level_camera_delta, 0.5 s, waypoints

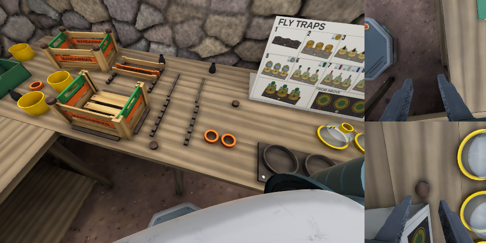R 830 476 390, -2 100 0, -51 -1 -86, 50. L -518 342 101, 0 100 0, -96 0 28, 46. Base. Head -18 54. Camera 560, 0 81 58, 100 0 0

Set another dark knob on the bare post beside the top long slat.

R512527501501501498500 L500500500500500500500 B500500500
